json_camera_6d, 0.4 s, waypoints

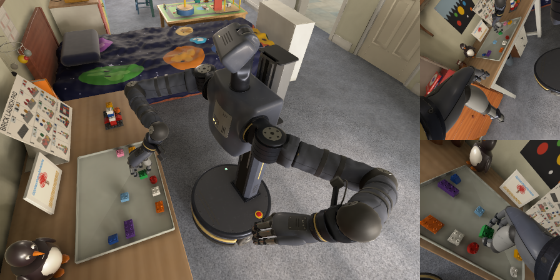R -284 139 956, -2 68 74, -92 28 -28, 14, tips 15 26 124, 16 66 125, 6 45 63, -11 42 56, -22 42 51. L 184 253 609, -2 67 74, 96 22 -17, 96, tips 15 12 123, 21 -106 124, 4 -106 125, -13 -107 122, -28 -104 102. Base. Camera 902, 2 -67 -74
{"right": {"position": [-0.284, 0.139, 0.956], "rotation": [0.399, 0.681, -0.614, -0.917, 0.283, -0.282], "gripper": 0.014, "thumb": [0.015, 0.026, 0.124], "index": [0.016, 0.066, 0.125], "middle": [0.006, 0.045, 0.063], "ring": [-0.011, 0.042, 0.056], "little": [-0.022, 0.042, 0.051]}, "left": {"position": [0.184, 0.253, 0.609], "rotation": [0.274, -0.711, 0.648, 0.962, 0.216, -0.169], "gripper": 0.096, "thumb": [0.015, 0.012, 0.123], "index": [0.021, -0.106, 0.124], "middle": [0.004, -0.106, 0.125], "ring": [-0.013, -0.107, 0.122], "little": [-0.028, -0.104, 0.102]}, "base": [0.000, 0.000, 0.000]}

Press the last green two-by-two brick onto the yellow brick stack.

{"right": {"position": [-0.362, 0.035, 1.036], "rotation": [0.391, 0.684, -0.615, -0.920, 0.283, -0.270], "gripper": 0.000, "thumb": [0.020, 0.060, 0.110], "index": [0.021, 0.034, 0.110], "middle": [0.007, 0.045, 0.063], "ring": [-0.010, 0.042, 0.056], "little": [-0.022, 0.042, 0.051]}, "left": {"position": [0.184, 0.253, 0.609], "rotation": [0.274, -0.710, 0.649, 0.962, 0.216, -0.170], "gripper": 0.096, "thumb": [0.015, 0.012, 0.123], "index": [0.021, -0.106, 0.124], "middle": [0.004, -0.106, 0.125], "ring": [-0.013, -0.107, 0.122], "little": [-0.028, -0.104, 0.102]}, "base": [0.000, 0.000, 0.000]}
